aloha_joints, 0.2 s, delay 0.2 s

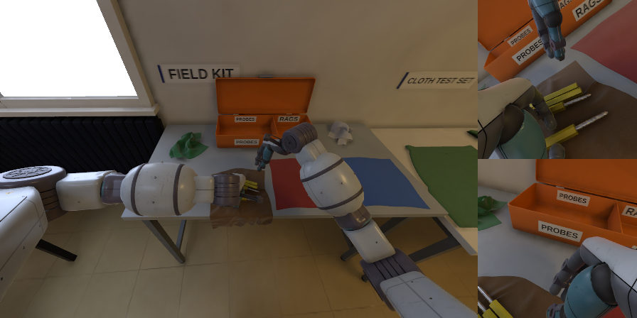R joints 51 25 -25 107 37 -85 43, 715 -92 891, -15 37 -92, 99 0 -16, 15, tips 21 40 154, 30 75 155, 6 76 155. L joints 86 37 -94 122 25 -80 86, 588 5 824, 0 0 -100, -99 10 0, 13, tips 24 -35 133, 26 -83 135, 9 -54 92. Torso joints 481. Base. Head 0 45. Camera 196 0 1447, 71 0 -71, 0 -100 0
[1.510, 0.650, -1.645, 2.125, 0.429, -1.398, 1.499, 0.11, 0.024, -0.035, 0.133, 0.026, -0.083, 0.135, 0.009, -0.054, 0.092, 0.884, 0.442, -0.441, 1.875, 0.647, -1.492, 0.752, 0.12, 0.021, 0.040, 0.154, 0.030, 0.075, 0.155, 0.006, 0.076, 0.155, 0.481, 0.000, 0.000, 0.000, 0.001, 0.786]

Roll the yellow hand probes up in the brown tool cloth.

[1.514, 0.653, -1.639, 2.132, 0.438, -1.404, 1.496, 0.11, 0.024, -0.035, 0.133, 0.025, -0.082, 0.136, 0.009, -0.054, 0.092, 0.884, 0.442, -0.441, 1.875, 0.647, -1.492, 0.752, 0.12, 0.021, 0.040, 0.154, 0.030, 0.075, 0.155, 0.006, 0.075, 0.155, 0.481, 0.000, 0.000, 0.000, 0.001, 0.786]
